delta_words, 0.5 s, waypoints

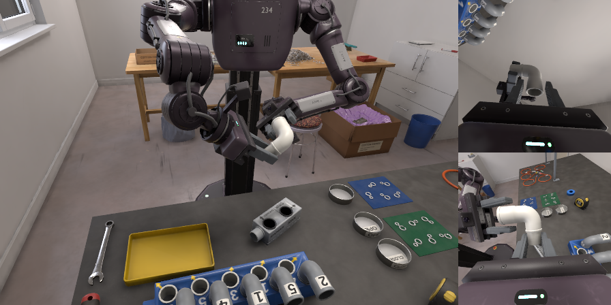R 90 309 473, 79 57 22, 20 11 -97, 27. L 124 275 529, -10 -23 -97, 72 -69 8, 45. Camera 543, 1 55 84, 100 -2 0

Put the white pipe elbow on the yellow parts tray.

R left 48 down 28 near 21 tipaway 6 cw 11 tipleft 12 close 26 L right 7 down 13 away 55 tipaway 0
